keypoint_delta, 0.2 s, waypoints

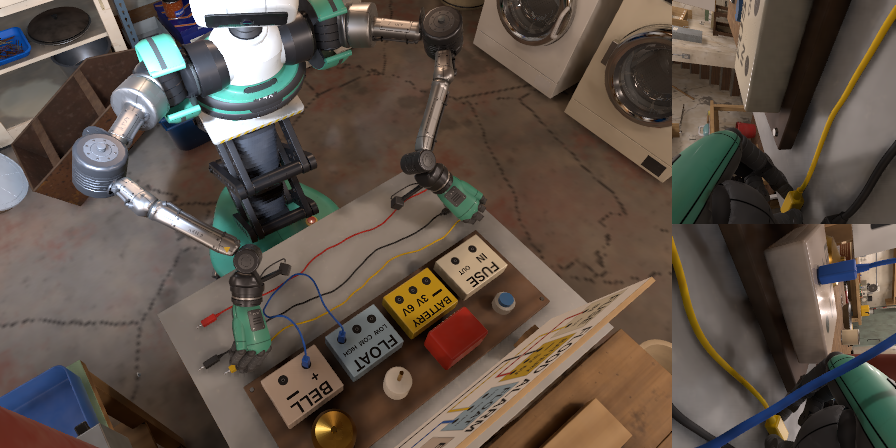R -187 968 310, -49 79 -36, 59 0 -81, 5, tips 15 33 124, 15 62 125, 6 44 74, -10 40 66, -21 39 60. L 337 968 680, 51 78 35, -57 0 82, 2, tips 15 -35 125, 16 -59 126, 6 -44 74, -10 -40 66, -21 -39 59. Base. Camera 982, 1 83 56, 100 -1 0

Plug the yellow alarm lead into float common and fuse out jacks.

R500501500502500496497500504t500503500i500495500m500500499r500500500l500500499 L501501500503500497497500504t501489496i502511496m500500497r500500497l501500497 B500500500
